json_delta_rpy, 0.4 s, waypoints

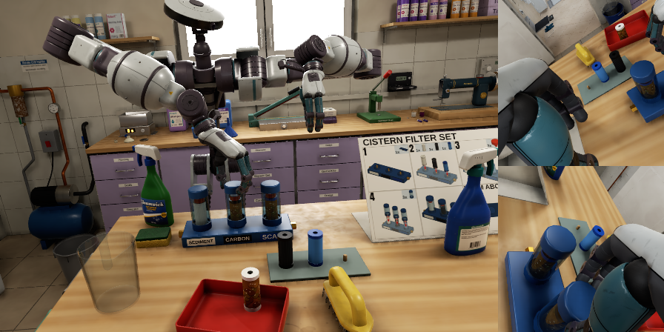R 666 114 165, 1 -1 -100, 62 78 -1, 49, tips 19 24 153, 29 95 155, 5 92 154. L 508 369 294, 0 -1 -100, -100 -2 0, 46, tips 21 -25 153, 30 -91 155, 6 -91 154. Base. Camera 1613 166 522, -95 0 -31, 2 100 -7

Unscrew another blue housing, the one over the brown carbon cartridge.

{"right": {"position": {"x": -2.4, "y": 0.7, "z": 1.1}, "rotation": {"roll": 0.6, "pitch": 1.0, "yaw": 21.0}, "grip": 0.29, "thumb": {"thumb_x": 4.5, "thumb_y": 19.1, "thumb_z": -3.4}, "index": {"index_x": 0.0, "index_y": -17.4, "index_z": -3.0}, "middle": {"middle_x": 0.8, "middle_y": -7.2, "middle_z": -1.9}}, "left": {"position": {"x": -0.8, "y": -0.2, "z": 0.6}, "rotation": {"roll": 0.0, "pitch": -0.1, "yaw": 0.0}, "thumb": {"thumb_x": 0.2, "thumb_y": 0.6, "thumb_z": 0.0}, "index": {"index_x": 0.0, "index_y": -0.3, "index_z": 0.0}, "middle": {"middle_x": 0.0, "middle_y": 0.1, "middle_z": 0.0}}, "base": {"forward": -0.2, "left": 0.1, "turn_left": 0.0}}
